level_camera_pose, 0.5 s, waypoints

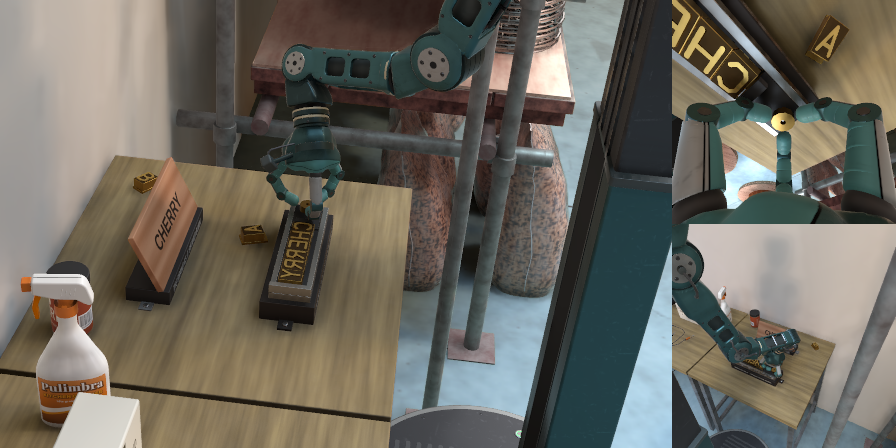R 15 982 1503, 0 100 0, -21 0 98, 31, tips 0 -24 136, 21 12 136, -21 12 137. Camera 1791, 4 56 83, 100 -6 0
R504745626500600500479500598031t500500500i500500500m500500500

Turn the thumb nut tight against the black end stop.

R504745626500600500403500522031
